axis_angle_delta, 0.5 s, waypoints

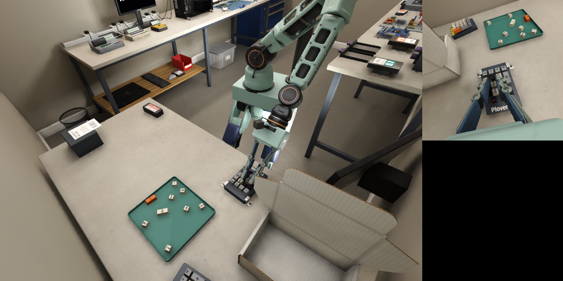R 490 206 54, 66 -9 -74, -14 -99 0, 20. Base. Camera 888 382 642, -55 -45 -70, -58 81 -7

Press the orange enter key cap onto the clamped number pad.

position: 3.7 -3.8 2.5; rotation: -0.22 0.18 -0.96 1.0; gripper: 2.4
base: 0.0 0.0 0.0
